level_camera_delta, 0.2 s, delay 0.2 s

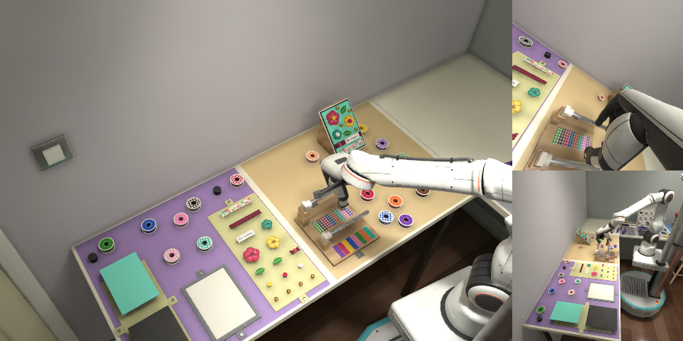R 232 1195 903, 16 99 1, -29 4 96, 32, tips 21 29 177, 21 104 178, 9 61 105, -14 58 91, -31 57 82. Base. Camera 2147, 0 77 64, 100 0 0

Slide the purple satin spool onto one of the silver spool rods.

R597533503500529478501i500500500m500500500r500500502l501499502
